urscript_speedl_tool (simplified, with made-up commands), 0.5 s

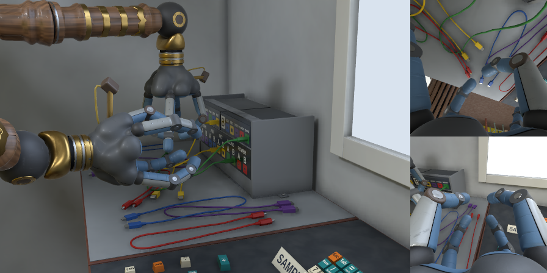R -43 199 774, 85 8 52, 32 70 -64, 55, tips 0 -37 178, 37 0 179, 0 37 178, -37 0 179. L -84 249 1033, -1 100 0, 100 1 -1, 22, tips 0 21 163, 143 0 160, 0 -21 163, -146 0 158. Base. Camera 1209, -1 23 97, 100 3 0

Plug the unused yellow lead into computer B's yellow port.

right: speedl(in_tool([0.000, 0.000, -0.001, 0.00, 0.00, 0.00]), a=5)
right: rq_move(184)
right: set_thumb([0.000, 0.000, 0.000])
right: set_index([0.000, 0.000, 0.000])
right: set_middle([0.000, 0.000, 0.000])
right: set_ring([0.000, 0.000, 0.000])
left: speedl(in_tool([0.000, 0.000, 0.126, 0.00, 0.00, 0.00]), a=5)
left: rq_move(226)
left: set_thumb([0.000, 0.000, 0.000])
left: set_index([0.000, 0.000, 0.000])
left: set_middle([0.000, 0.000, 0.000])
left: set_ring([0.000, 0.000, 0.000])
set_base([0.000, 0.000, 0.000])
